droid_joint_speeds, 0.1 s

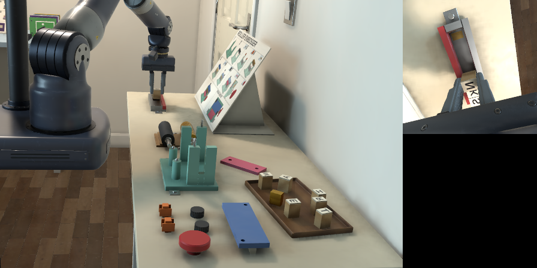R joints -62 63 55 0 63 153, 336 529 50, 0 0 -100, -100 1 0, 25. Torso joints 485. Base. Camera 178 -1232 490, 17 93 -32, 98 -16 7

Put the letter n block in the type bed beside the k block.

[-0.01, 0.07, -0.04, 0.00, -0.03, 0.01, 0.99, 0.000, 0.000, 0.000, 0.00]
